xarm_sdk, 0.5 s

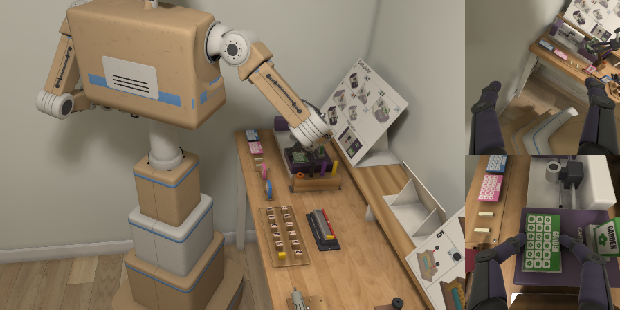R 349 -400 886, 55 36 -76, 54 -84 0, 49, tips 0 -33 146, 0 33 147. L 217 155 979, 62 -63 -46, -48 -77 41, 126, tips 0 75 146, 0 -74 147. Base. Camera -937 -727 1805, 73 36 -58, 44 -90 1
right.set_servo_cartesian([348.9, -400.4, 886.3, -179.9, -41.0, 33.0])
right.set_gripper_position(330)
right.move_thumb(0.0, -32.6, 145.9)
right.move_index(0.0, 32.9, 146.5)
left.set_servo_cartesian([217.4, 154.8, 978.7, 138.0, -52.1, 3.3])
left.set_gripper_position(850)
left.move_thumb(0.0, 74.6, 146.0)
left.move_index(0.0, -74.1, 146.5)
base.move(0.0, 0.0, 0.0)

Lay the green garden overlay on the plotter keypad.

right.set_servo_cartesian([348.4, -400.8, 886.3, -179.9, -40.9, 32.9])
right.set_gripper_position(426)
right.move_thumb(0.0, -40.4, 146.1)
right.move_index(0.0, 39.1, 146.8)
left.set_servo_cartesian([217.2, 154.7, 978.8, 138.1, -52.1, 3.2])
